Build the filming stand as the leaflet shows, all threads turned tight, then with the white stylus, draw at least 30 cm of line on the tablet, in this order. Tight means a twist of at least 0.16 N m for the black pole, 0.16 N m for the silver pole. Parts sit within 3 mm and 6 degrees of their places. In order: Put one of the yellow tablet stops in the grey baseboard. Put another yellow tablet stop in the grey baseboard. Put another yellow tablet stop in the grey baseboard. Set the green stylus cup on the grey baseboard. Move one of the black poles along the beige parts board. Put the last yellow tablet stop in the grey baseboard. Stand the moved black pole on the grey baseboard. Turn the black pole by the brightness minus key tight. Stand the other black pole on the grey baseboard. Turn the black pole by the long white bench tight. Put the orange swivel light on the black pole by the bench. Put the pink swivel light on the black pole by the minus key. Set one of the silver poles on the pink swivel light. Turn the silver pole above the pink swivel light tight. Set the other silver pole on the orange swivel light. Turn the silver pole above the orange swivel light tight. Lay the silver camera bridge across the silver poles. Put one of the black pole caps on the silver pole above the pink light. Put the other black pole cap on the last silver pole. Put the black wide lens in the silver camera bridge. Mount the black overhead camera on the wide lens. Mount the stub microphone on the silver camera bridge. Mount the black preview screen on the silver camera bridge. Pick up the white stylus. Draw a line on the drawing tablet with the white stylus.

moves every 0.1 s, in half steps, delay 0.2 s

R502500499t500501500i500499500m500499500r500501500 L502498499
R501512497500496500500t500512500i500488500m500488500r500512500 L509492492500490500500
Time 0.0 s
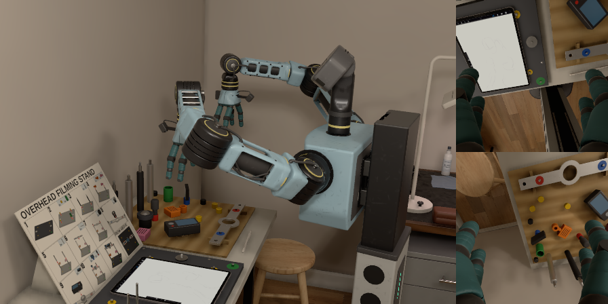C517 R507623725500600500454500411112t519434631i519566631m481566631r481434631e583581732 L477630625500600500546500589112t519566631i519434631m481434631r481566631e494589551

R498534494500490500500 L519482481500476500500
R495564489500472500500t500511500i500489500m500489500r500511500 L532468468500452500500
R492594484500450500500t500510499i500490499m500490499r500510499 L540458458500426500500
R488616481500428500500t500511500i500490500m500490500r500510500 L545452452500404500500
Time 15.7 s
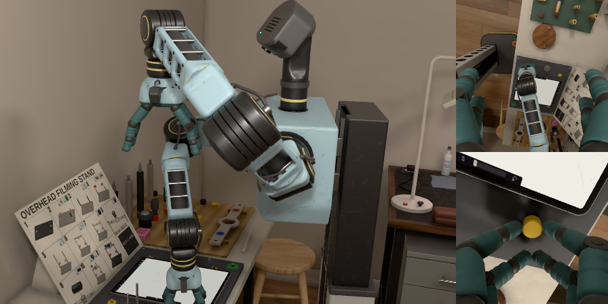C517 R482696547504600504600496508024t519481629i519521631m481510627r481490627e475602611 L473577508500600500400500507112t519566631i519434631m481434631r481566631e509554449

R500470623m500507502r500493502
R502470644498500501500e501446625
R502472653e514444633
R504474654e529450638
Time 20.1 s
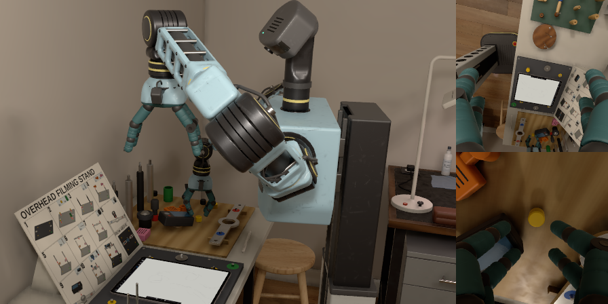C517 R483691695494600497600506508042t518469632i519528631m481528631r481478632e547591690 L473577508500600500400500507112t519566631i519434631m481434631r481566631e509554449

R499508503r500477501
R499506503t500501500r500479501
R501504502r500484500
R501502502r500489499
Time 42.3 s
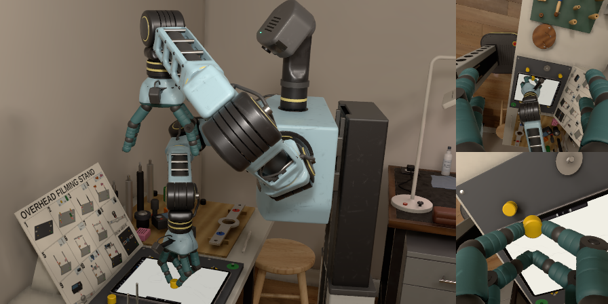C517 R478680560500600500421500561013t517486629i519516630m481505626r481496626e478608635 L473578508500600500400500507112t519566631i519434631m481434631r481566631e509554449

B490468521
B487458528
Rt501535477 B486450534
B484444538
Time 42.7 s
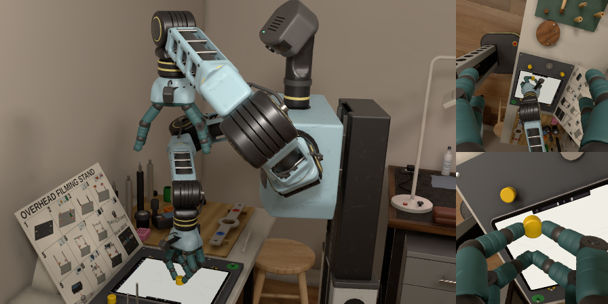C517 R482680567500600500418500557013t517486629i519516630m481505626r481496626e478608641 L479578514500600501400500503112t519566631i519434631m481434631r481566631e516553455

B483440541
B482436543
B481435544
B481436543
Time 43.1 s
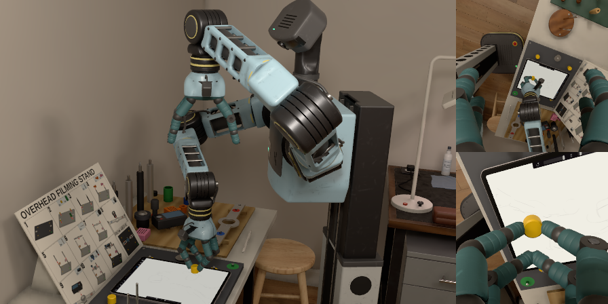C517 R490680583500600500412500547013t518486629i519516630m481505626r481496626e478608654 L494578530500600500400500491112t519566631i519434631m481434631r481566631e536553475

Rt500534477m500462462r500537462 B483439541
B484443538
B485449535
B487457530
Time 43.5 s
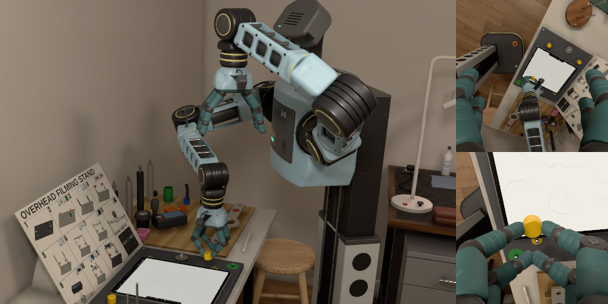C517 R497680601500600500406500535013t518486629i519516630m481505626r481496626e476608671 L507577550500600500402500478112t519566631i519434631m481434631r481566631e557554500

B490466523
B493476516
B496487509
hold
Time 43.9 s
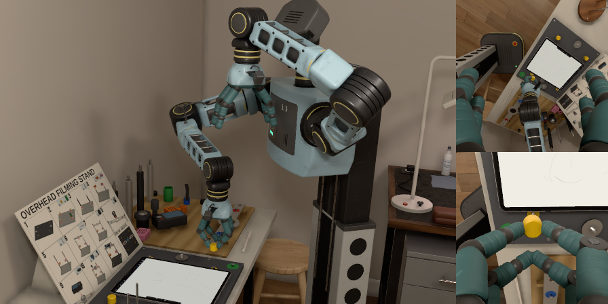C517 R500680614500600500404500527013t518486629i519516630m481505626r481496626e473608682 L514577563500600500404500470112t519566631i519434631m481434631r481566631e569554519

hold
hold
hold
hold
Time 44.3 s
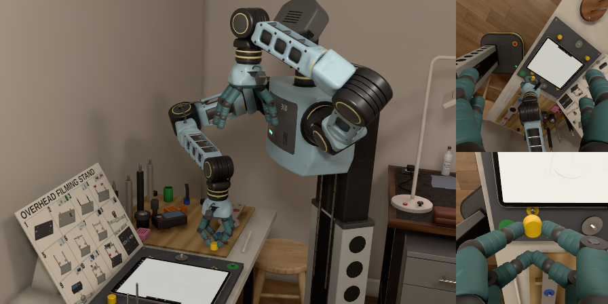C517 R500680615500600500404500527013t518486629i519516630m481505626r481496626e472608684 L515578564500600500405500469112t519566631i519434631m481434631r481566631e571554523

hold
hold
hold
hold
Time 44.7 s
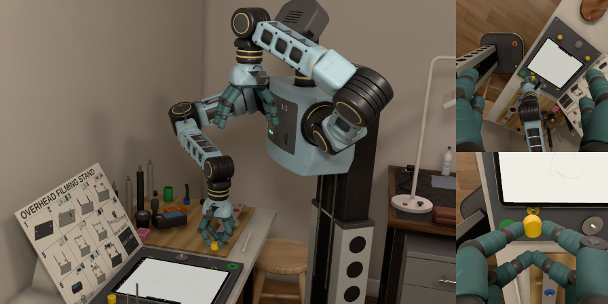C517 R500680615500600500404500527013t518486629i519516630m481505626r481496626e472608684 L515578564500600500405500469112t519566631i519434631m481434631r481566631e571554522

Rt501534478i500449446
hold
hold
R481510512499500503500
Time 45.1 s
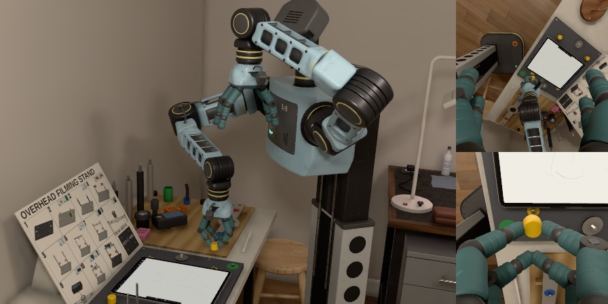C517 R500680614500600500404500527013t519486629i519516630m481505626r481496626e472608683 L515578564500600500405500469112t519566631i519434631m481434631r481566631e571554522

R461522520
R441536530499500506500
R433544536500500507500
R434548537498500508500
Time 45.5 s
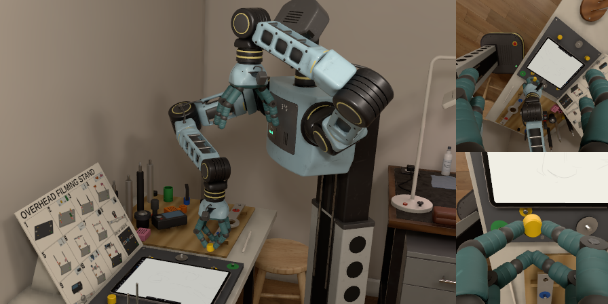C517 R496682616499600500404499527013t519486629i519516630m481505626r481496626e472608685 L515578564500600500405500469112t519566631i519434631m481434631r481566631e571554523

R442550532498500508500
R462550522
R482546509
R494532499
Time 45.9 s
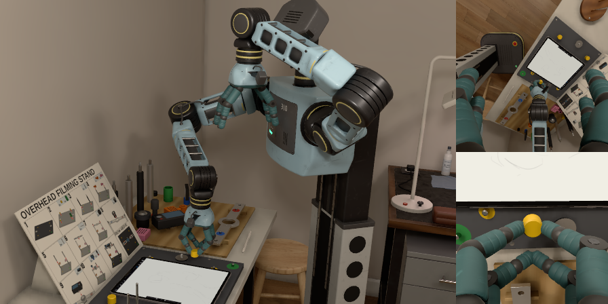C517 R485691622495600499404495527013t519486629i519516630m481505626r481496626e472609692 L515578564500600500405500469112t519566631i519434631m481434631r481566631e571554522

R498514489
R496502483
R496498483
R497500488
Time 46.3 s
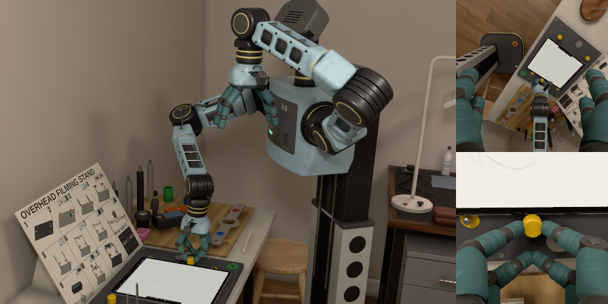C517 R483696622494600500404494527013t519486629i519516630m481505626r481496626e472612691 L515578564500600500405500469112t519566631i519434631m481434631r481566631e571554522

R499498491
R502494499
R502488503
R503476505t499534478i501450445
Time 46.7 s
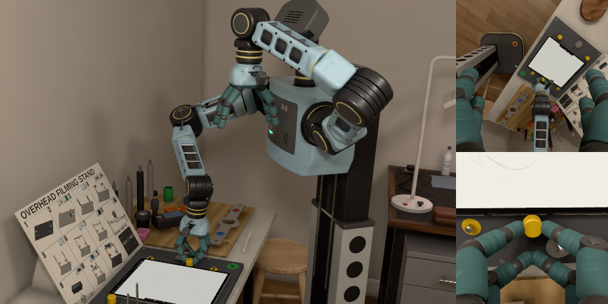C517 R482696619494600500404494527013t519486629i519516630m481505626r481496626e473612689 L515578564500600500405500469112t519566631i519434631m481434631r481566631e571554523

R507464503
R524462497
R545466493
R566474489
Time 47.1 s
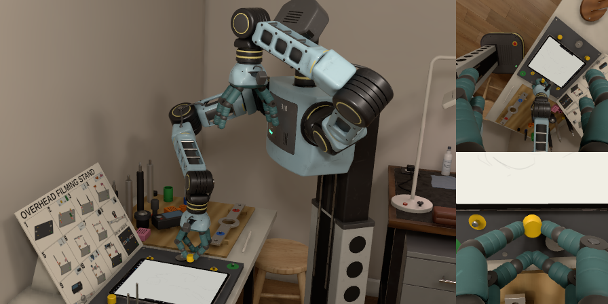C517 R483692620494600499404494526013t518486629i519516630m481505626r481496626e472611690 L515578564500600500405500469112t519566631i519434631m481434631r481566631e571554522

R577478487
R572484487
R562490489
R537494495
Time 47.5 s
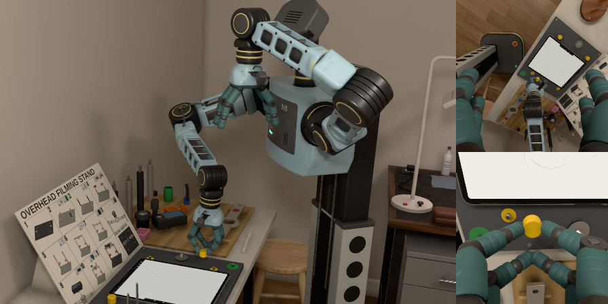C517 R492688618494600499404494527013t518486629i519516630m481505626r481496626e472610687 L515578564500600500405500469112t519566631i519434631m481434631r481566631e571554522

hold
R506498501
hold
hold
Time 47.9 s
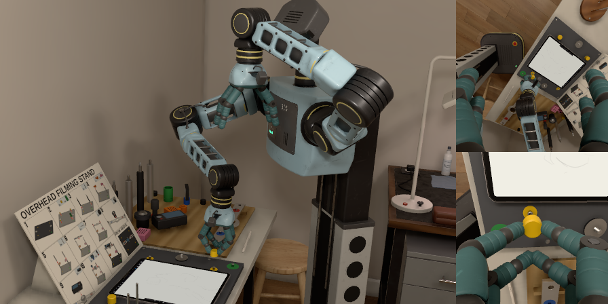C517 R500686616494600499404494527013t518486629i519516630m481505626r481496626e473611683 L515578564500600500405500469112t519566631i519434631m481434631r481566631e571554523

hold
hold
R500500504
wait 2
R499500503
hold
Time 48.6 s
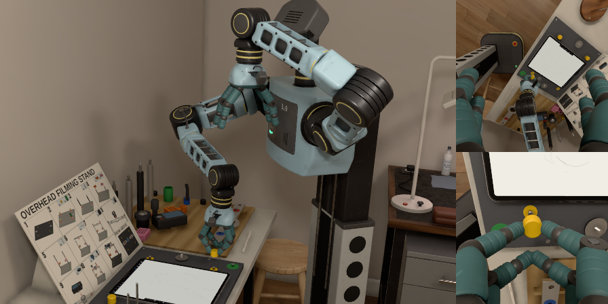C517 R500686616494600499404494527013t518486629i519516630m481505626r481496626e473611683 L515578564500600500405500469112t519566631i519434631m481434631r481566631e571554522

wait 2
R501518502
R503534501t500534479i501450445
R503542501
R503536501
R501530502
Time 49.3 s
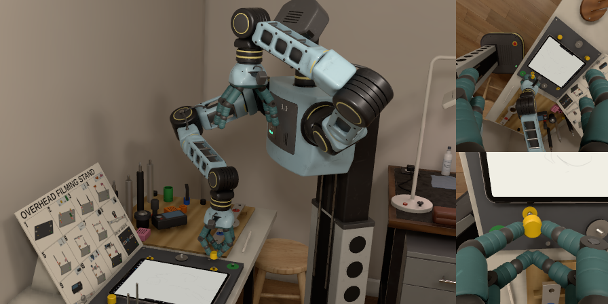C517 R500688616494600499404494527013t518486629i519516630m481505626r481496626e474612683 L515578564500600500405500469112t519566631i519434631m481434631r481566631e571554522

R501528502i501451447m500462463r500537463
R500528504i501451448
R502528503
R501526502i501451449m500463464r500537464
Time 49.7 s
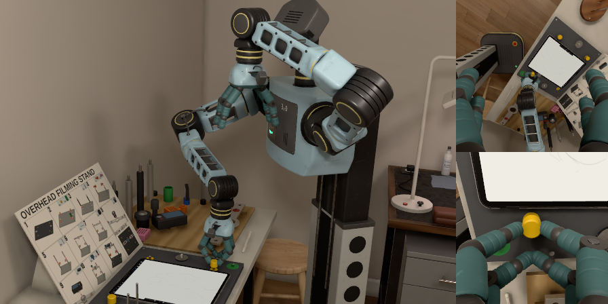C517 R500695616494600500404494527014t518485630i519515630m481505626r481496626e475615682 L515578564500600500405500469112t519566631i519434631m481434631r481566631e571554523

R502532503
R502530503t501536474i500451455
R502526503
R502512503t501536474i500450452m500462462r500537462
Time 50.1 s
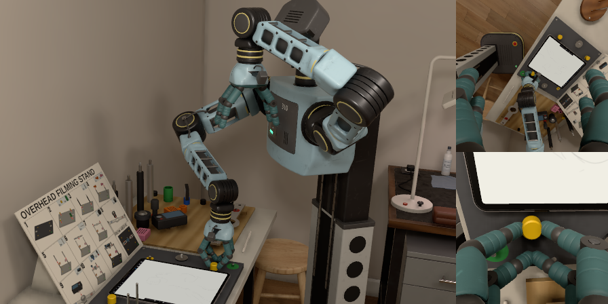C517 R500698616494600498404494527013t518485629i519515629m481505626r481496626e476616682 L516577564500600500405500469112t519566631i519434631m481434631r481566631e571554522

R499500503t501536473i500448447m500460458r500539458
R499492503
R499488503
R499488503
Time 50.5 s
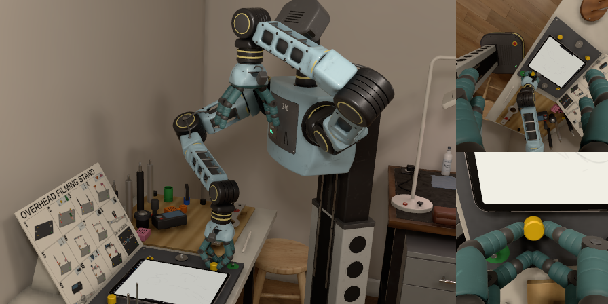C517 R501698616493600498404494526013t518487628i519517630m481505626r481496626e476616682 L515578564500600500405500469112t519566631i519434631m481434631r481566631e571554523

hold
hold
R499488503t499530481i500454464m500466470r500533470
Rt500511495i500481492m500486492r500513492
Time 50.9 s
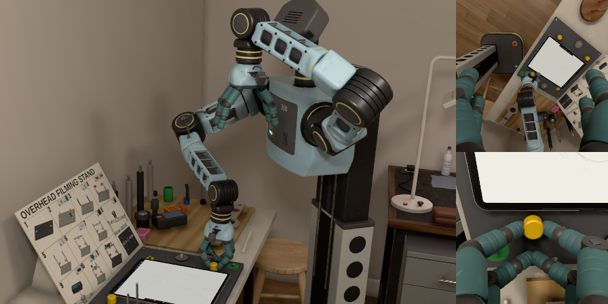C517 R500698616494600500404494526013t519487628i519517630m481505626r481496626e475616682 L515578564500600500405500469112t519566631i519434631m481434631r481566631e571554523

R499486503t500499500i500501500m500501500r500499500
R499484503t500497500i500503500m500503500r500497500
R500466504t500496499i500505499m500505500r500496500
R504448510t500481501i500518500m500521503r500478503
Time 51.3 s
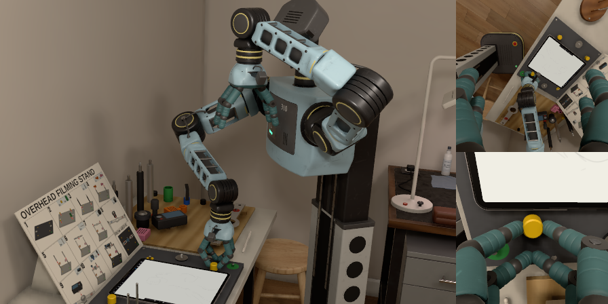C517 R500697616494600500404494526018t519484629i519518631m481507627r481494626e475616682 L515578564500600500405500469112t519566631i519434631m481434631r481566631e571554523

R510422531i500516500m500523504r500475504
R515402557t500486502i500512501m500521504r500477504
R509398582m500513502
R496404598501500497500m500507501r500493501
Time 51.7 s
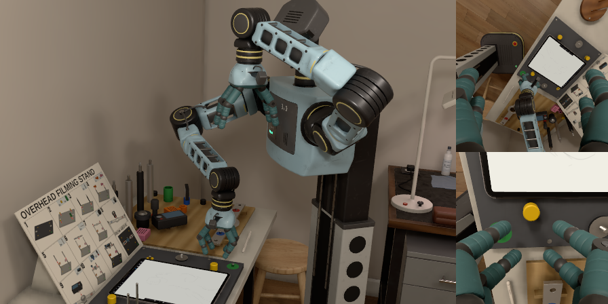C517 R501687619494600499404494527048t519468630i519532631m481525630r481476629e473612684 L515578564500600500405500469112t519566631i519434631m481434631r481566631e571554523

R465422605m500504500
R438442611t499500500r500498500
R422462616
R419476625503500498500m500501500r500499500
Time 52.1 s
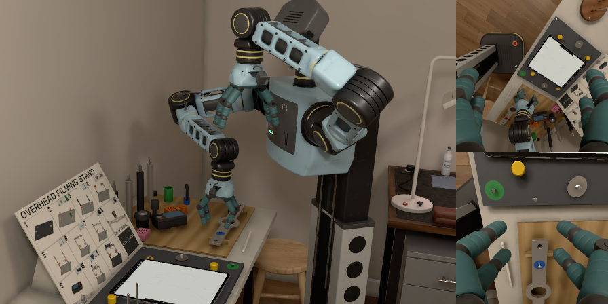C517 R499671635495600498404495526054t519465631i519535631m481534631r481466631e470602701 L515578564500600501405500469112t519566631i519434631m481434631r481566631e571554522

R424486634
R432492638503500498500
R439496643
R446498646
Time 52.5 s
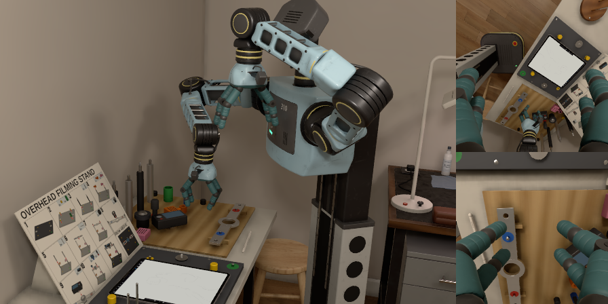C517 R485667656496600499404496526054t518465631i519535631m481535631r481465631e477595728 L515578564500600501405500469112t519566631i519434631m481434631r481566631e571554522

R455500649502500499500
R461502651
R469504653503500498500
R476506655
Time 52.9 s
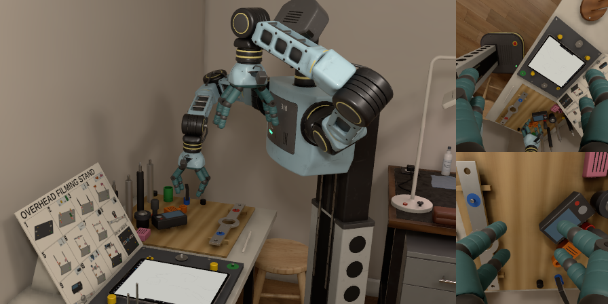C517 R476666682497600498404497526054t518465631i519535631m481535631r481465631e497591751 L515578564500600500405500469112t519566631i519434631m481434631r481566631e571554522

R486510656e627490540
R493514656502500499500e619494526
R500520652e602496515
R499528648503502498500e579494509
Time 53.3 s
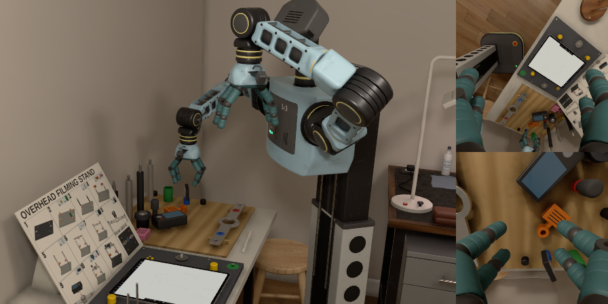C517 R472667708498600499403498526054t518465631i519535631m481535631r481465631e520589761 L515578564500600500405500469112t519566631i519434631m481434631r481566631e571554522

R477536635e533496503
R449540620503500498500e487502499
R419544604e445506495
R407546588e421510488
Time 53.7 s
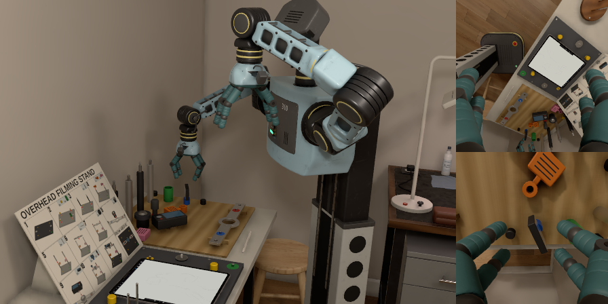C517 R470672733499600499404499527054t518465631i519535631m481535631r481465631e535588763 L515578564500600500405500469112t519566631i519434631m481434631r481566631e571554523

R418544564
R440538543
R467524523
hold
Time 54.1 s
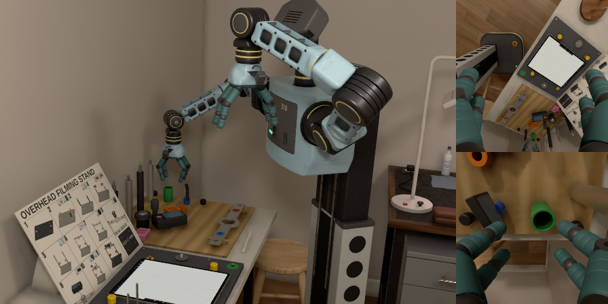C517 R456680747500600499403500526054t518465631i519535631m481535631r481465631e523590762 L515578564500600500405500469112t519566631i519434631m481434631r481566631e571554523

hold
hold
hold
hold
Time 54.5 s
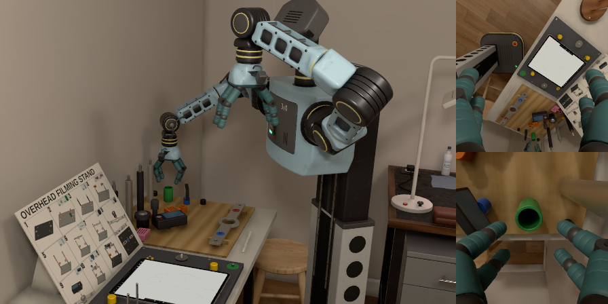C517 R453683749500600500403500526054t518465631i519535631m481535631r481465631e519590761 L515577564500600500405500469112t519566631i519434631m481434631r481566631e571554522

hold
R502498496
hold
hold
hold
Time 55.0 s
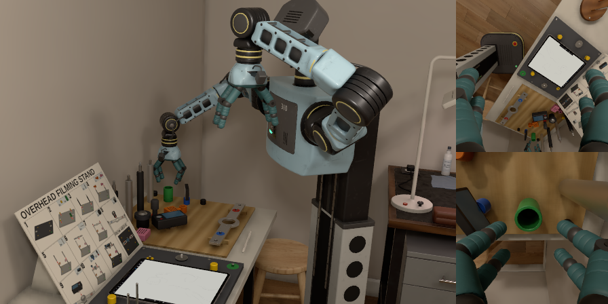C517 R453683749499600500403499526054t518465631i519535631m481535631r481465631e519590761 L515578564500600500405500469112t519566631i519434631m481434631r481566631e571554523

R506522498
R509544499499500498500
R509550499
R506540501
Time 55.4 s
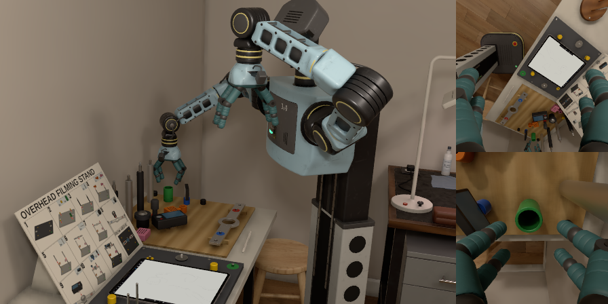C517 R453684749499600500404499526054t518465631i519535631m481535631r481465631e518590761 L515578564500600500405500469112t519566631i519434631m481434631r481566631e571554523

R503522501
hold
hold
hold
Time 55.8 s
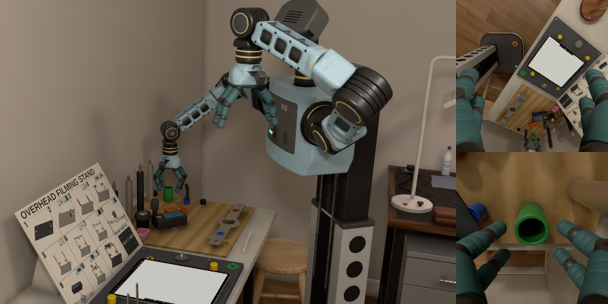C517 R454691749500600500404500526054t518465631i519535631m481535631r481465631e515591760 L515578564500600500405500469112t519566631i519434631m481434631r481566631e571554523

hold
R502500499t500506500i500494500m500494500r500506500
R502502499t500512500i500488500m500488500r500512500
Rt500512500i500488500m500488500r500512500
Rt500512500i500488500m500488500r500512500
